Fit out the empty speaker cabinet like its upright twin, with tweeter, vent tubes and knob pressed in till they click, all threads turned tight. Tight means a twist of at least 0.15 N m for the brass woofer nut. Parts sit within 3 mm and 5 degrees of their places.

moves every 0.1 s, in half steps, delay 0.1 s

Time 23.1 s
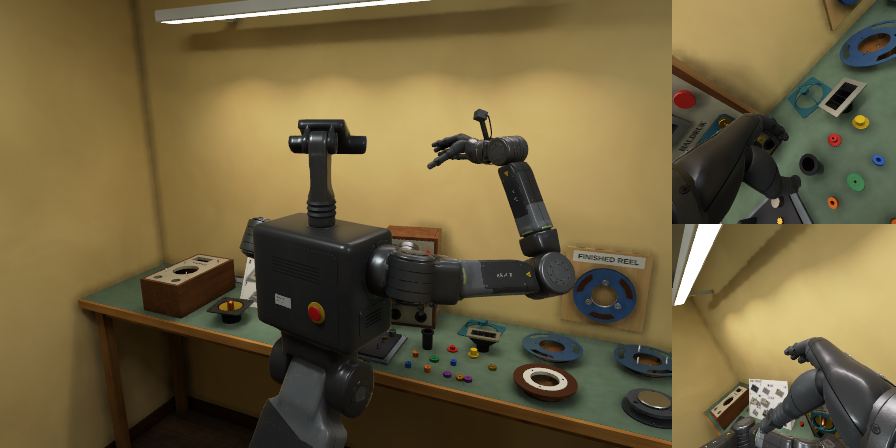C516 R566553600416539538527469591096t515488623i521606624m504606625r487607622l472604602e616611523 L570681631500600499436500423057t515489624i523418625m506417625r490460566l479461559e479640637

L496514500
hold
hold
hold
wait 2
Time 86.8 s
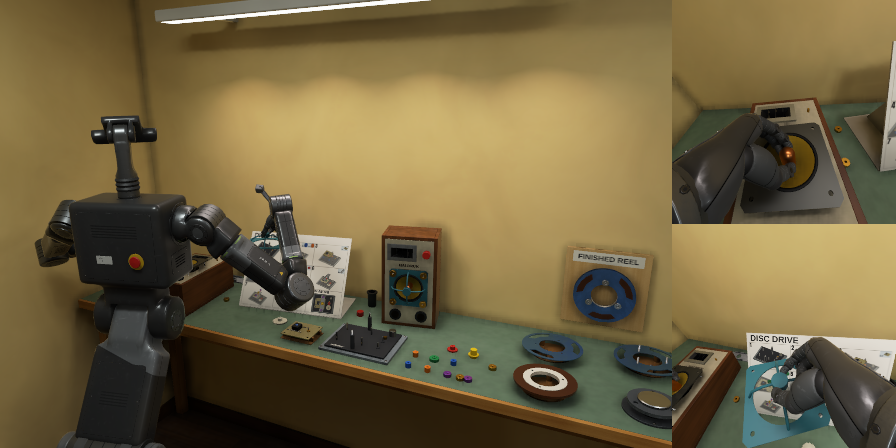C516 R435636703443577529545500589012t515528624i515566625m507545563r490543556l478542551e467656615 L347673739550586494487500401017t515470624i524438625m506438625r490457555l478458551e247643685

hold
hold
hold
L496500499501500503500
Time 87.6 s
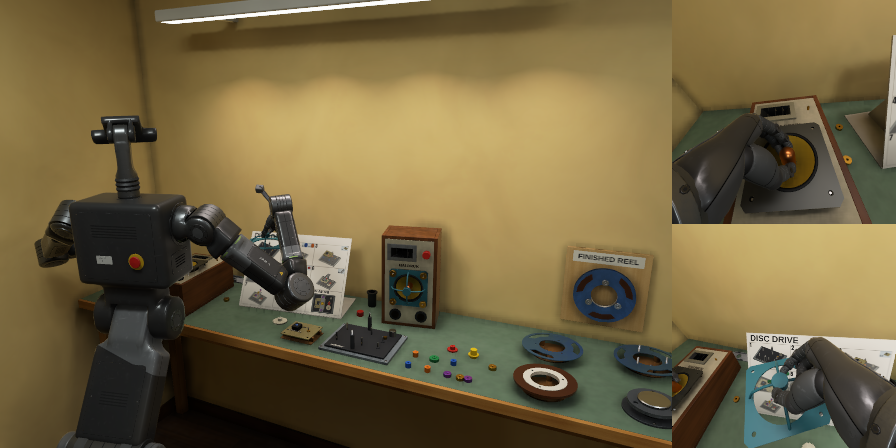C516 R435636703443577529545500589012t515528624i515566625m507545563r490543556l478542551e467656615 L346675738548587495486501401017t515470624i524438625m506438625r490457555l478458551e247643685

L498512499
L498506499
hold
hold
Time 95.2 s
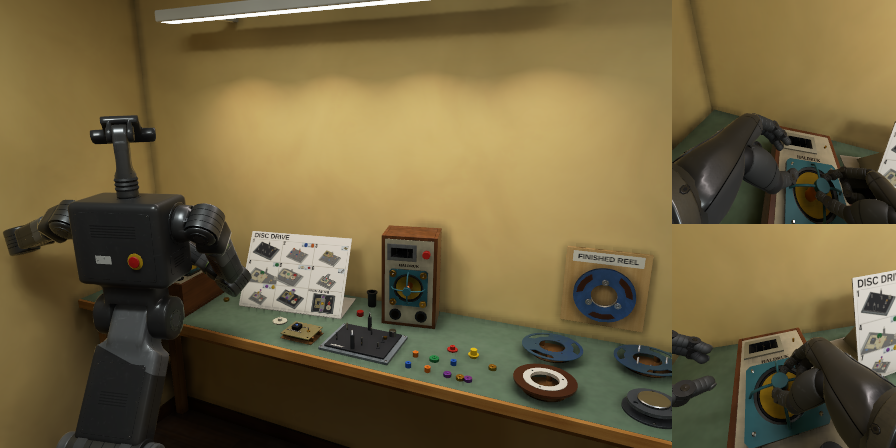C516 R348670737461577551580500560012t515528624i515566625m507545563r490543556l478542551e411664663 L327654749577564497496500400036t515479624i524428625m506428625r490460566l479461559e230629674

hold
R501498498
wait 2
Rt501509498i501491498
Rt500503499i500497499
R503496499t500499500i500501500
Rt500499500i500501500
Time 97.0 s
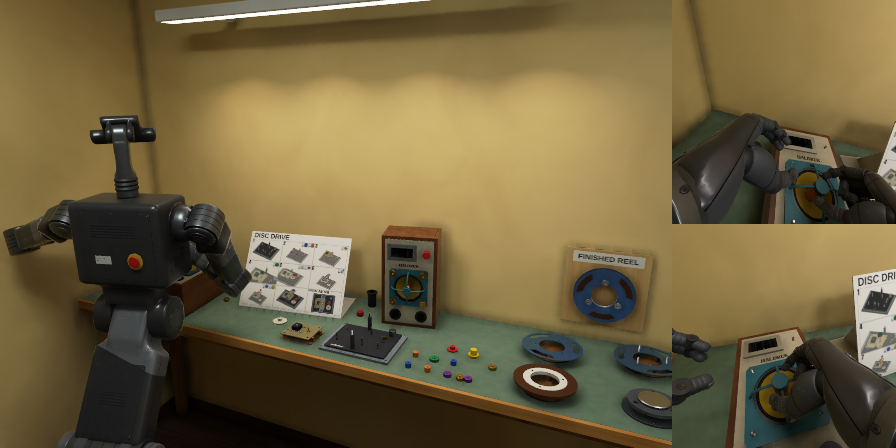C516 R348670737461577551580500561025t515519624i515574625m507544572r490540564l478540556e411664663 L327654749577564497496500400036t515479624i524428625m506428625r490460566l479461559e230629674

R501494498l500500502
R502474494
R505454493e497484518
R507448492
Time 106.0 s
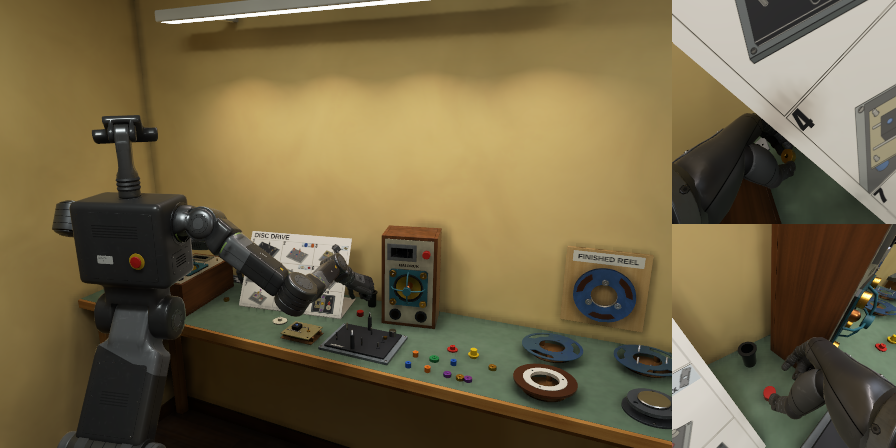C516 R520692688495586550600500509026t515519624i515575625m507544574r490540566l479539559e470646587 L402699756500600500447500415015t515468624i524437625m506438625r490458557l478458551e317637705

L498418499
L498420499
L496420499498500499500
L492420499
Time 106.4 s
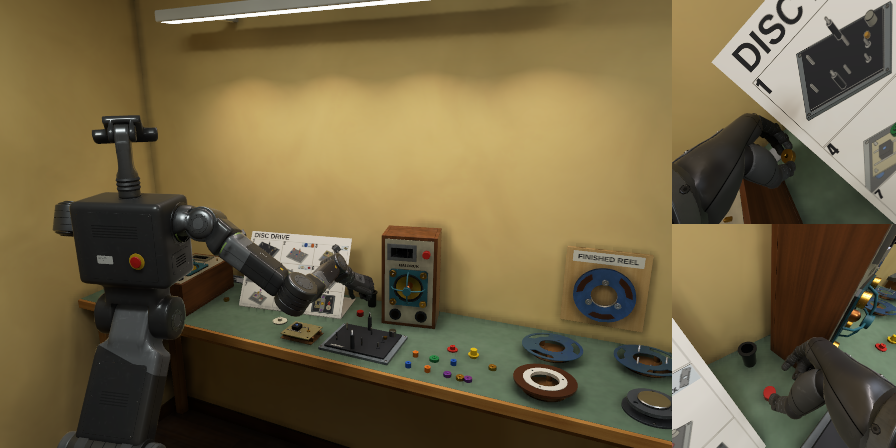C516 R520692688495586550600500509026t515519624i515575625m507544574r490540566l479539559e470646587 L402682756500600500447500415015t515468624i524437625m506438625r490457556l478458551e314630709

L475430497497494490500
L450450490492488480500e425494513
L428470488491484473500
L421474488490482469500
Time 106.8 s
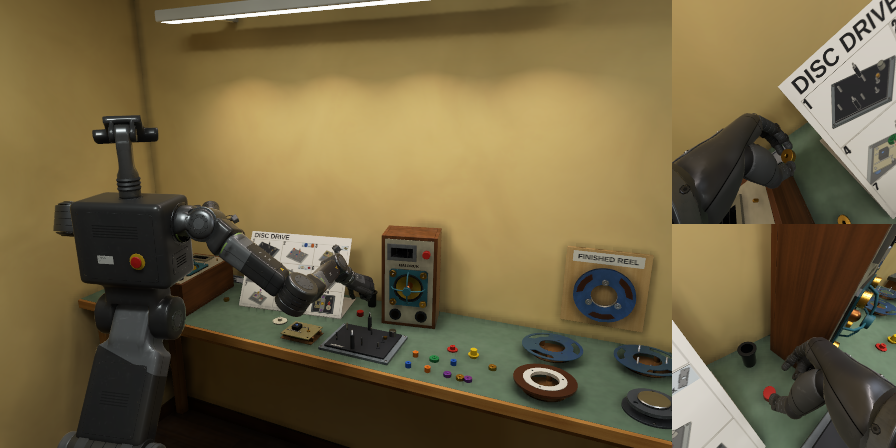C516 R520692688495586550600500509026t515519624i515575625m507544574r490540566l479539559e470646587 L396670755510600497452502412015t515468624i524437625m506438625r490457556l478458551e305626712

L422476486490482469500
L422476486490482469500
L425476485488482470500
R498498499 L426476485488482470500
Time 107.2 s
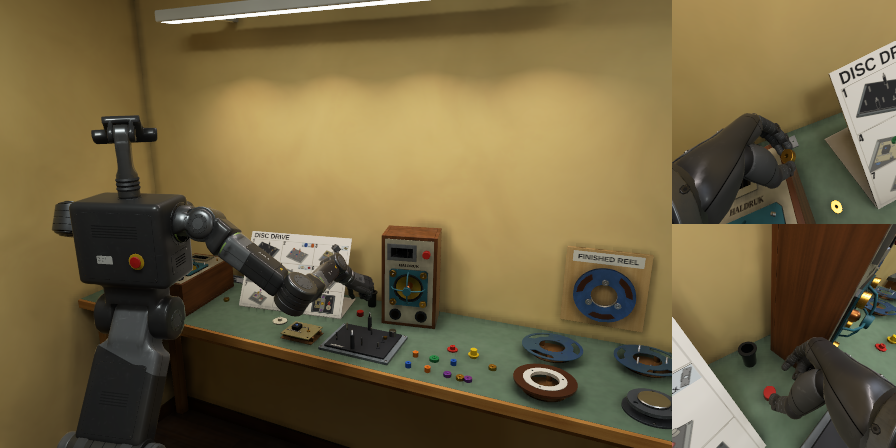C516 R519692688495586550600500509026t515519624i515575625m507544574r490540566l479539559e470646587 L378664751536593493467506406015t515468624i524437625m506438625r490457556l478458551e277632708

L424476487490482469500e407512463
L424478487490484469500
L422478486490484469500
L424478487490482471500
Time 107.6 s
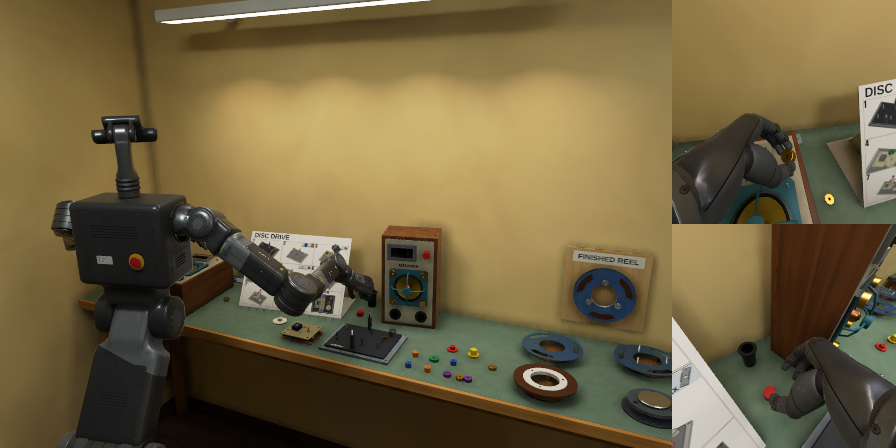C516 R519692688495586550600500509026t515519624i515575625m507544574r490540566l479539559e470646587 L365660749554584493479505402015t515468624i524437625m506438625r490457556l478458551e263634701

L426478487490482471500
L430480487490484471500
L440484488492488476500
L452486491494490481500
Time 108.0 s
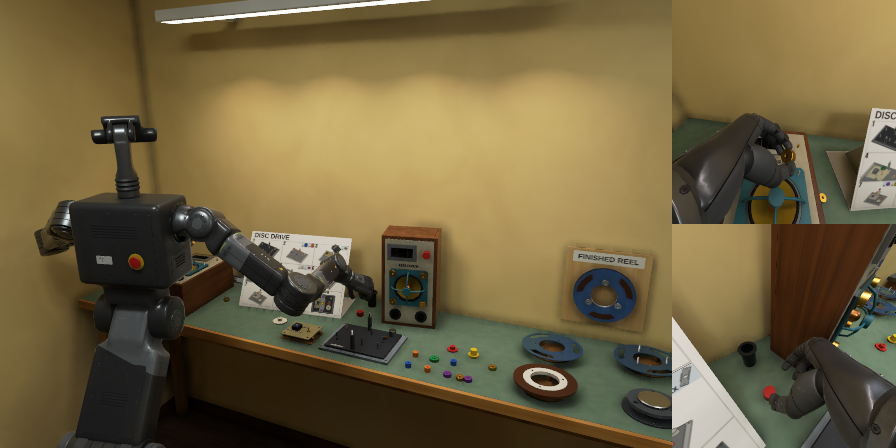C516 R519692687495586550600500509026t515519624i515575625m507544574r490540566l479539559e470646587 L351655746572570495492502400015t515468624i524438625m506438625r490457556l478458551e246635690

L472490494496494488500
L488496498
L497500501
hold
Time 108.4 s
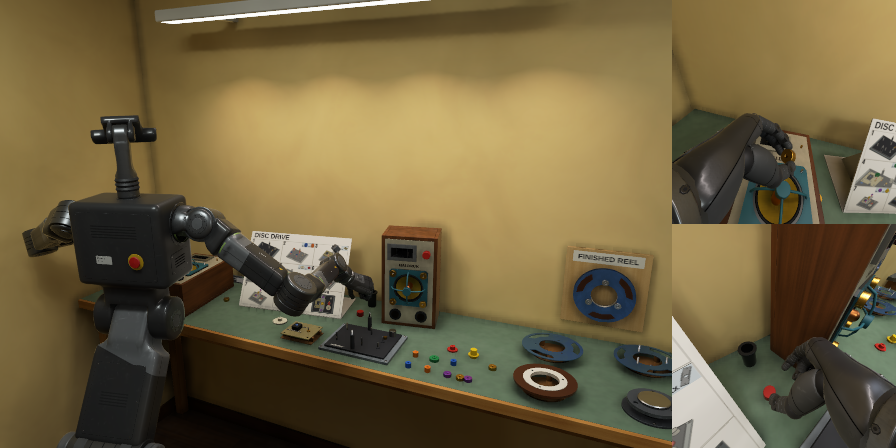C516 R519692687496586550600500509026t515519624i515575625m507544574r490540566l479539559e470646587 L346653745577564497496500400015t515468624i524438625m506438625r490457556l478458551e240633684

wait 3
L497500501
hold
Lt502488496i499505499m500506497
hold
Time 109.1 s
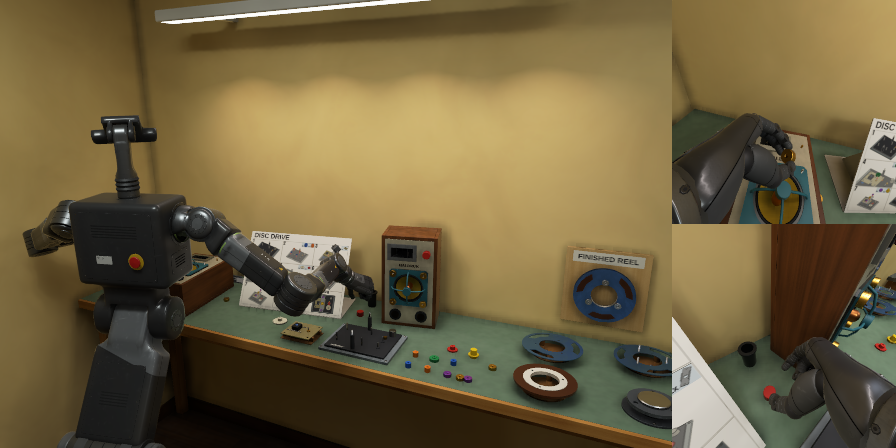C516 R519692687496586550600500509026t515519624i515575625m507544574r490540566l479539559e470646587 L346653745576564497496500400015t515468624i524437625m506438625r490457556l478458551e240633684

hold
R497520507
R495542513
R494554515498500499500 L499500502
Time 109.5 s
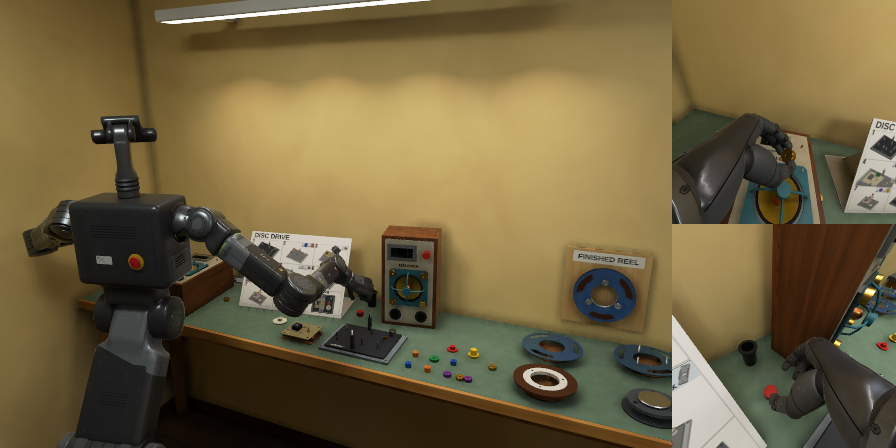C516 R519695688495586550600500509026t515519624i515575625m507544574r490540566l479539559e470647587 L346653745576564497496500400015t516467624i524437625m507438624r490457556l478458551e240633684

R497550514
R498544512
R497534509e494512515
R497524507e498508512
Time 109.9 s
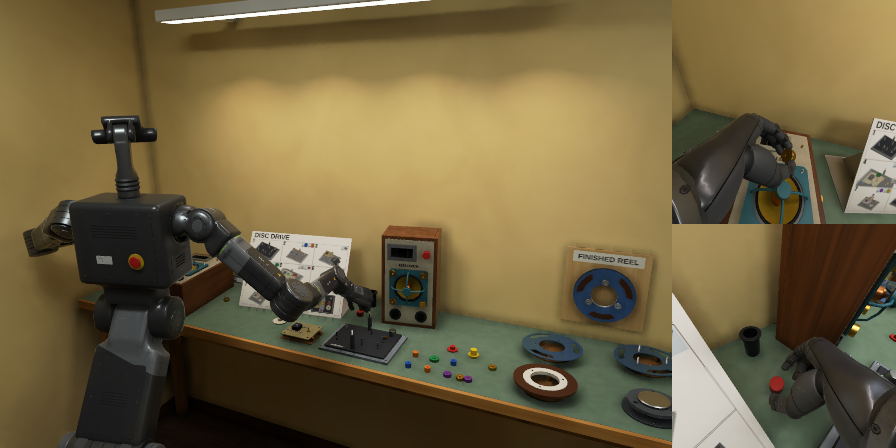C516 R519706691496587550600500509026t515519624i515575625m507544574r490540566l479539559e467653592 L346654745576564497496500400015t516467624i524437625m507438624r490457556l478458551e240633684

R500518506500500500500
hold
R499502502
R498498499
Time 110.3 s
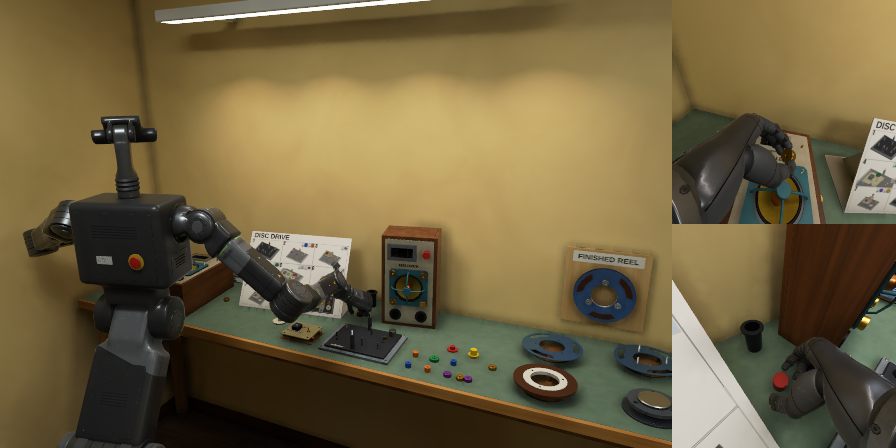C516 R519709692495587550600500509026t515519624i515575625m507544574r490540566l479539559e466654594 L346653745576564497496500400015t516467624i524437625m507438624r490457556l478458551e240634684

Rt500506500i500494500
Rt500511500i500489500 Lt500489497i499507498m499505498
Rt500512500i501488500
Rt500511500i501489500
Rt500502499i500496499
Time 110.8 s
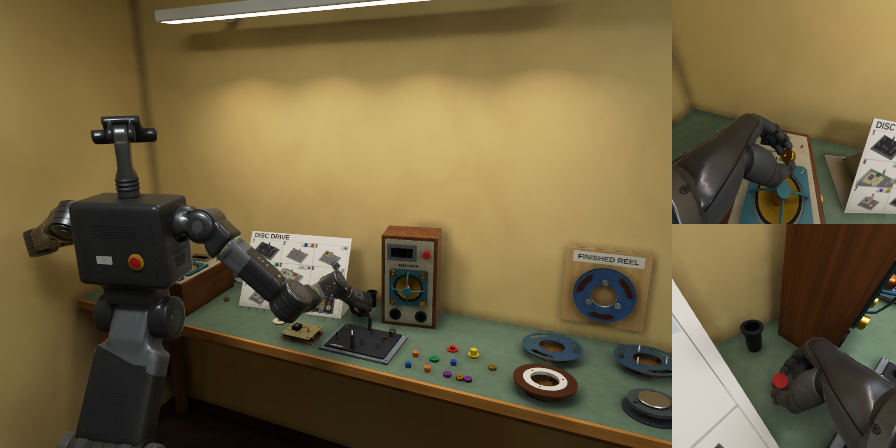C516 R518709692495587550600500509012t515528625i515566626m507544574r490540566l479539559e466655594 L346653745576564497496500400015t516468624i524437625m506438624r490457556l478458551e240634684

Rt501506498i501492497m500500498r500500498l500501498
Rt501510496i502489496m500500497r500500497l501500497
hold
Rt501512497i501490497m500500497r500500497l501500498
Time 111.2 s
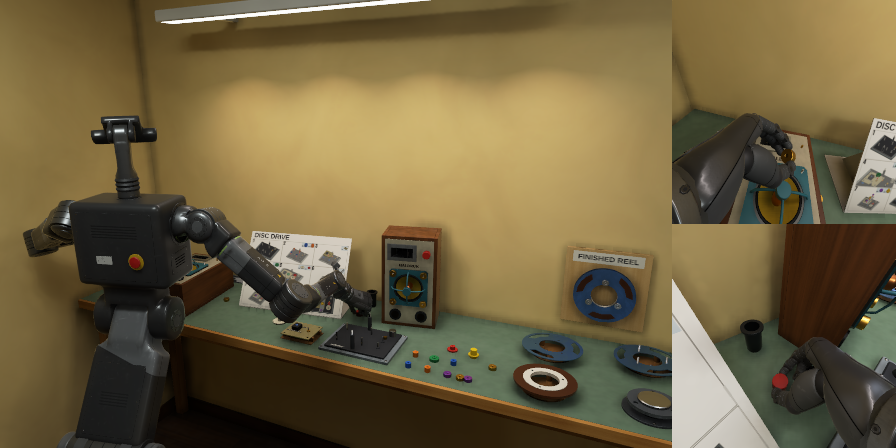C516 R518709692495587550600500509011t515528624i516564625m507544572r490540564l479539557e466654594 L346654745576564497496500400015t516468624i524437625m506438624r490457556l478458551e240634684

Rm500500497r500500497l500500498
Rm500500497l500500498
Rm500500497r500500497l500500498
hold
Rm500500497r500501497l500501498
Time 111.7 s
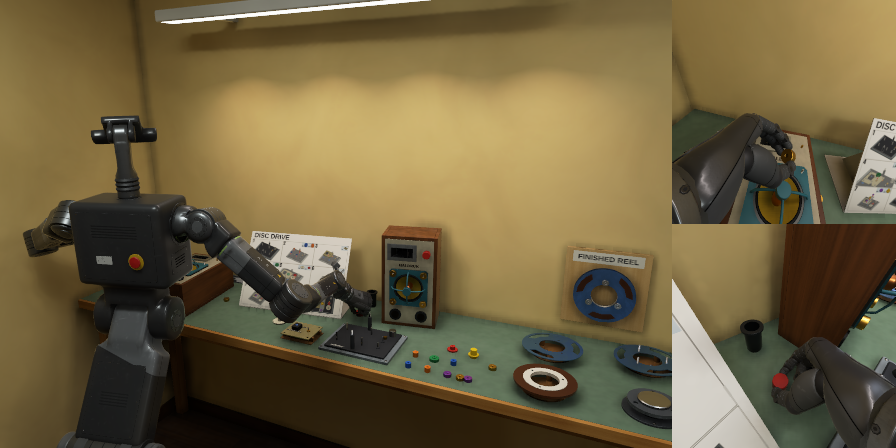C516 R518709692495587550600500509010t515529624i515564625m507544568r490540560l479539554e466654594 L346654745576564497496500400015t516468624i524437625m506438624r490457556l478458551e240634684

hold
R500498500m500500497l500501498 Lt500488496
Rm500500497r499501498
R500498500
hold
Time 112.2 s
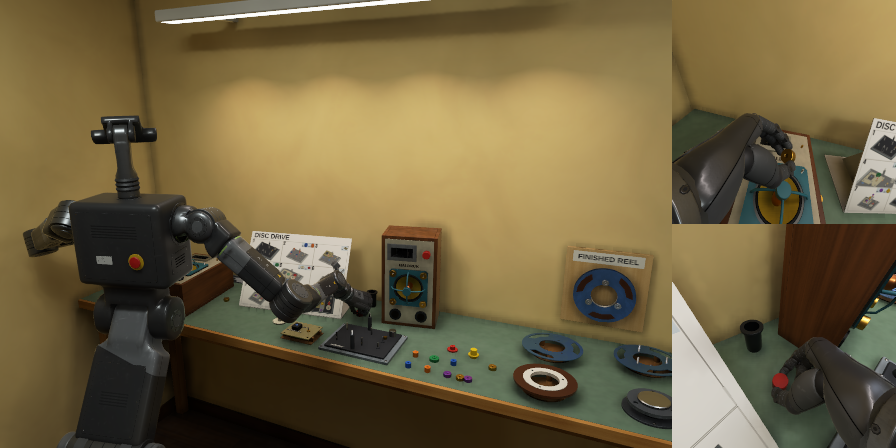C516 R519709692495587550600500509010t515529624i515564625m507544563r490541557l479541552e466654594 L346654745576564497496500400015t515467624i524437625m506437625r490457556l478458551e240634684

Rm500501500r500502499l500501499
hold
L497502503501500509500
L495508507502500518500e509486516
L494510511503502527500e514484525
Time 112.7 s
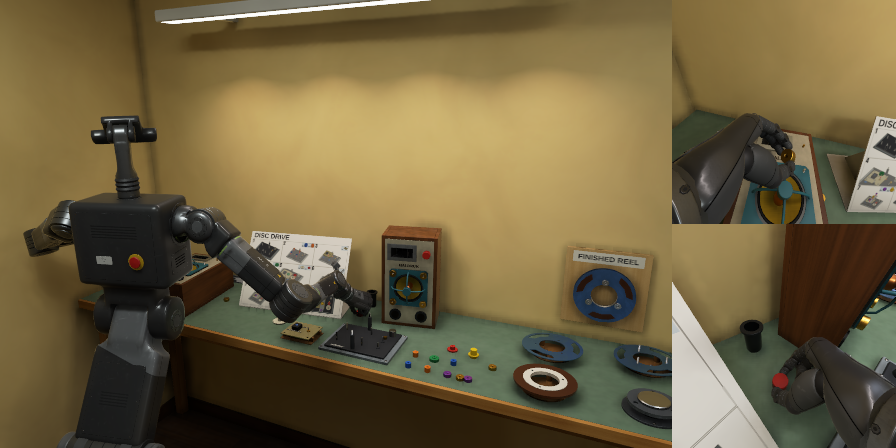C516 R519709692495587550600500509011t515529624i515564625m507545563r490543556l478542551e466654594 L346654746574568497496500400015t515467624i524437625m506437625r490457556l478458551e240633684

L493512512503504533500e519486529
L493516512504504536500
L493516514504504536500
L494516515504504536500
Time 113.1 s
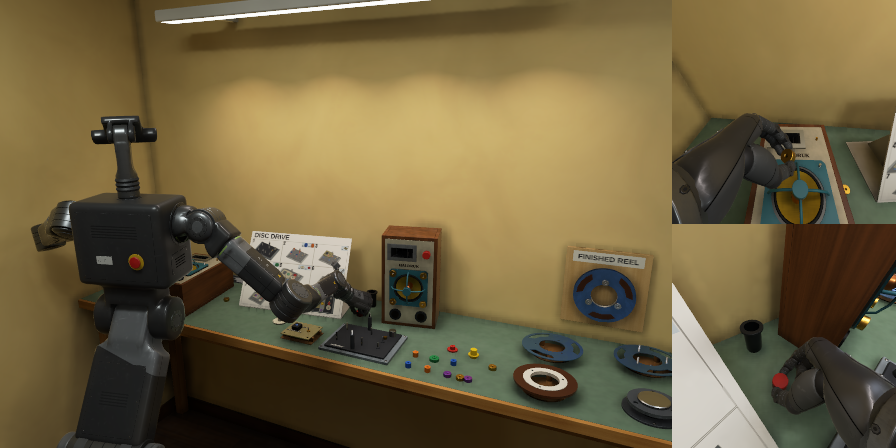C516 R519709692495587550600500509011t515529624i515564625m507545563r490543556l478542551e466654594 L344658748556583497493501400015t515467624i524437625m506437625r490457556l478458551e244631690

L495516513503504537500
L493516512503502537500
L493516512504502536500
L495518513504504536500
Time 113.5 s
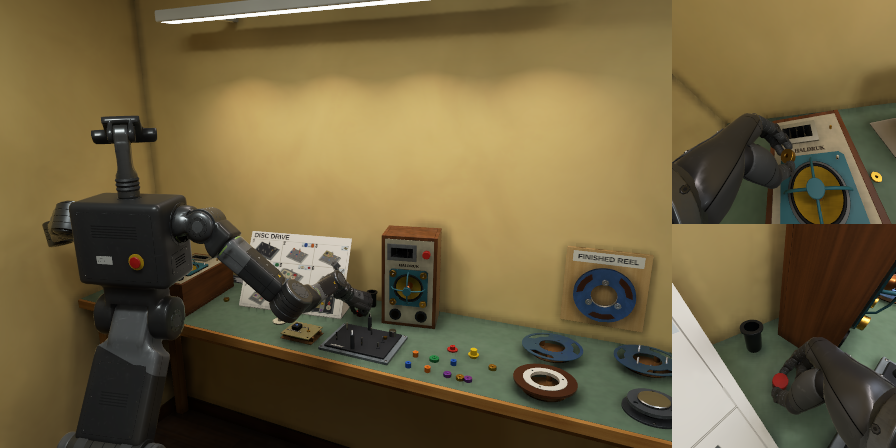C516 R519709692495587550600500509011t515529624i515564625m507545563r490543556l478542551e466654594 L342663751529596498490501400015t515467624i524437625m506437625r490457556l478458551e252628698

L495518513504504536500
L493518512502504535500
L494518511501502530500
L495524507503502520500e521496512
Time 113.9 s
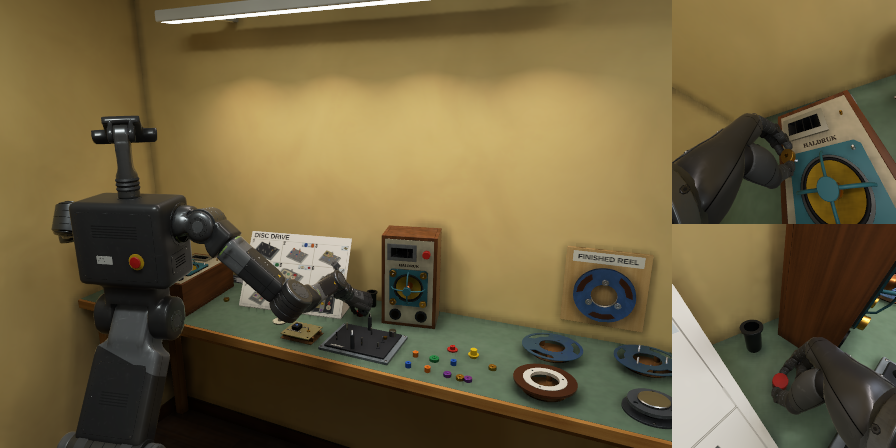C516 R519709692495587550600500509011t515529624i515564625m507545563r490543556l478542551e466654594 L340667754506600499487500401015t515467624i524437625m506437625r490457556l478458551e258627702

L497530501
L498522499501500503500
hold
hold
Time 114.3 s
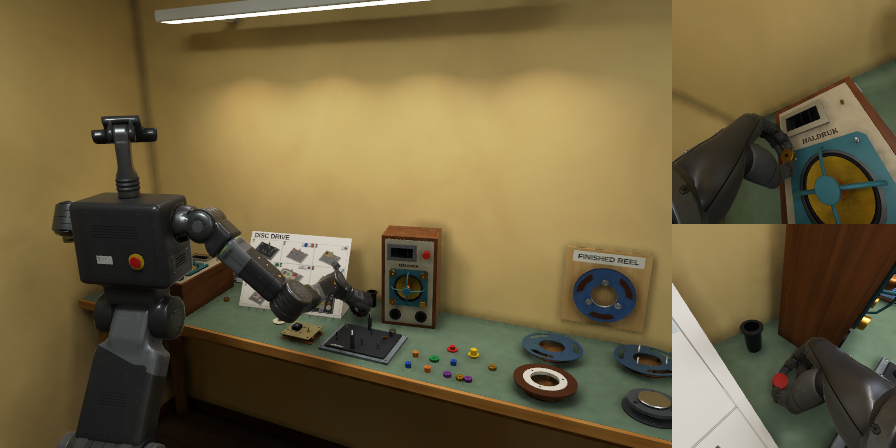C516 R519709692495587550600500509011t515529624i515564625m507545563r490543556l478542551e466654594 L340672755500600500487500401015t515467624i524437625m506437625r490457556l478458551e262628704

L498498499
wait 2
L497504501
L497512503
L497516501
